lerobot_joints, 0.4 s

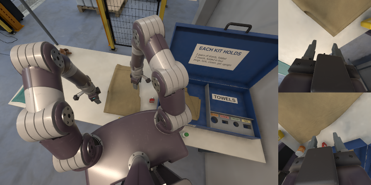R joints -6 35 20 111 -1 14 -38, 398 -153 941, -1 0 -100, 71 -71 0, 56. L joints -7 30 26 111 -2 12 -76, 383 148 946, 1 1 -100, -100 -8 -1, 55. Torso joints 806. Base. Head -20 64. Camera 0 -22 1660, 41 -15 -90, -34 -94 0
{"right_j1.pos": -6.3, "right_j2.pos": 35.2, "right_j3.pos": 20.4, "right_j4.pos": 110.6, "right_j5.pos": -0.8, "right_j6.pos": 14.2, "right_j7.pos": -38.1, "right_grip.pos": 60, "left_j1.pos": -7.4, "left_j2.pos": 29.8, "left_j3.pos": 26.4, "left_j4.pos": 111.2, "left_j5.pos": -1.8, "left_j6.pos": 12.0, "left_j7.pos": -76.0, "left_grip.pos": 58, "t1.pos": 805.9, "forward.pos": 0.0, "left.pos": 0.0, "turn_left.pos": 0.0, "pan.pos": -20.0, "tilt.pos": 63.9}

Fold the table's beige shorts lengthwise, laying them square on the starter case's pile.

{"right_j1.pos": -6.3, "right_j2.pos": 35.3, "right_j3.pos": 20.3, "right_j4.pos": 110.5, "right_j5.pos": -0.9, "right_j6.pos": 14.2, "right_j7.pos": -37.9, "right_grip.pos": 60, "left_j1.pos": -7.3, "left_j2.pos": 29.9, "left_j3.pos": 26.4, "left_j4.pos": 111.1, "left_j5.pos": -1.6, "left_j6.pos": 12.0, "left_j7.pos": -76.2, "left_grip.pos": 58, "t1.pos": 805.9, "forward.pos": 30.1, "left.pos": 86.7, "turn_left.pos": -13.6, "pan.pos": -19.8, "tilt.pos": 63.9}
